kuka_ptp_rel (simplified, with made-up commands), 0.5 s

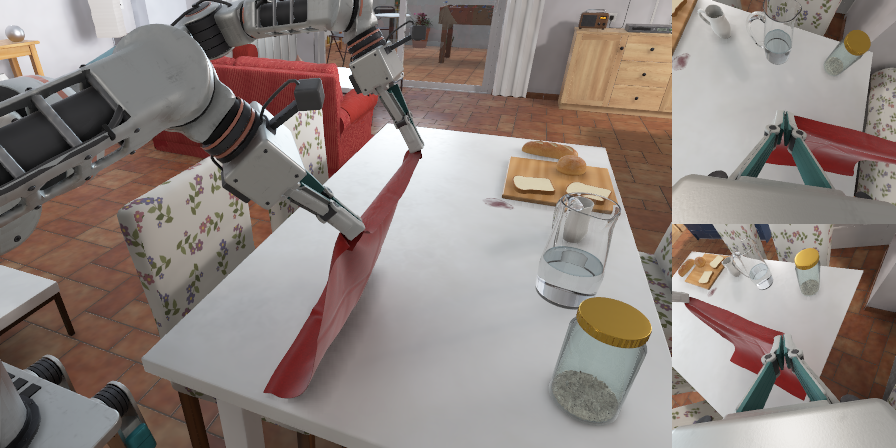R joints 116 -7 -79 64 -125 76 20, 701 216 1066, 48 50 -72, 59 -79 -15, 2. L joints -25 120 48 82 126 -81 -137, 704 547 1065, 51 3 -86, 7 -100 0, 1. Torso joints 178. Camera 876 -242 1341, -34 80 -49, 92 38 -1

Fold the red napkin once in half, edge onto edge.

R: PTP_REL {A1 5.03, A2 -0.39, A3 4.65, A4 -4.95, A5 6.14, A6 3.06, A7 -7.00}
R: GRIP(0.0)
L: PTP_REL {A1 6.15, A2 1.44, A3 0.88, A4 -2.28, A5 3.75, A6 -5.51, A7 0.62}
L: GRIP(0.0)
